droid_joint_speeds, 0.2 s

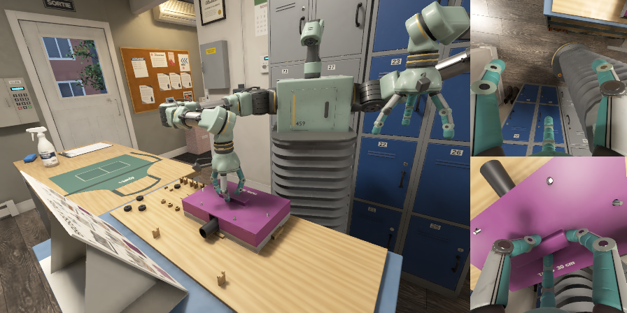R joints 88 58 -90 123 -126 107 26, 410 -272 91, 0 1 -100, -100 -8 0, 39, tips 0 -22 146, 33 19 145, -20 10 146. L joints 127 52 -97 127 -97 116 -41, 344 224 287, 0 0 -100, 21 -98 0, 142, tips 0 82 147, 71 -41 147, -71 -41 147. Torso joints 367. Base. Camera 1006 -72 445, -91 -25 -34, -24 97 -7

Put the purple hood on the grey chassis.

[-0.01, 0.00, 0.00, -0.01, 0.00, -0.01, -0.01, 0.83, 0.003, -0.022, 0.012, 0.023, 0.014, 0.012, -0.025, 0.018, 0.020, 0.00, 0.00, 0.00, -0.01, 0.00, 0.00, 0.00, 0.00, 0.000, 0.000, 0.000, 0.000, 0.000, 0.000, 0.000, 0.000, 0.000, 0.000, 0.000, 0.000, 0.00]
